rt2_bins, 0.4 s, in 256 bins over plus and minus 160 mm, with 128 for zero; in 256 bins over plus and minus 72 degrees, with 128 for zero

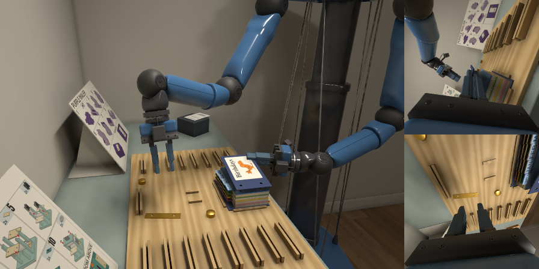R 640 -302 141, 15 25 -96, -64 76 10, 28. L 380 -152 96, 41 -91 4, -10 -8 -99, 2. Base. Camera 1171 103 489, -82 -45 -36, -49 87 1

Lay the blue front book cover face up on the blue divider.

0 128 128 128 128 128 128 179 128 128 124 128 128 128 254 128 128 128
